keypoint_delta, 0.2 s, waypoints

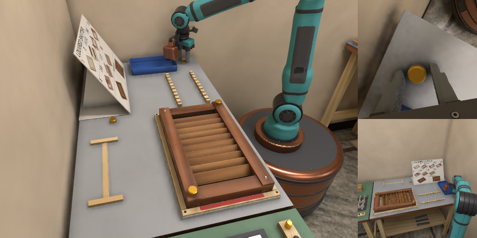R 36 591 1259, 8 99 11, 81 0 -59, 38. Camera 607, 1 62 78, 100 -2 0

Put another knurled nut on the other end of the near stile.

R500499500530501478469501523
